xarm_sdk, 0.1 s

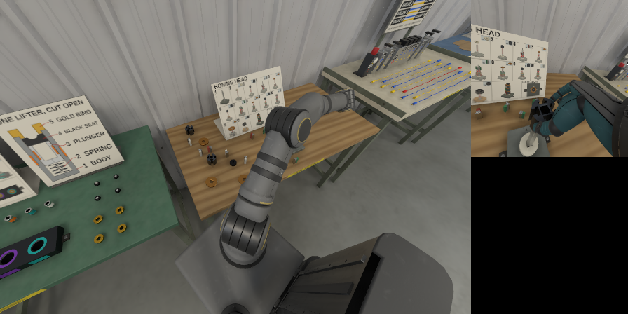R 220 -557 223, 40 20 -89, 48 -88 2, 28, tips 13 10 105, 12 65 105, 5 38 52. Base. Camera -9 104 731, 42 -43 -80, -72 -70 0
arm.set_servo_cartesian([220.1, -556.6, 222.7, 178.9, -26.8, 29.0])
arm.set_gripper_position(299)
arm.move_thumb(12.8, 10.4, 104.7)
arm.move_index(12.2, 64.8, 105.2)
arm.move_middle(5.4, 38.0, 52.3)
base.move(0.0, 0.0, 0.0)

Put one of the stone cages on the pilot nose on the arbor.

arm.set_servo_cartesian([219.4, -557.1, 201.2, 179.0, -26.8, 29.4])
arm.set_gripper_position(135)
arm.move_thumb(14.5, 33.6, 100.5)
arm.move_index(15.7, 42.5, 100.0)
arm.move_middle(5.4, 38.0, 52.2)
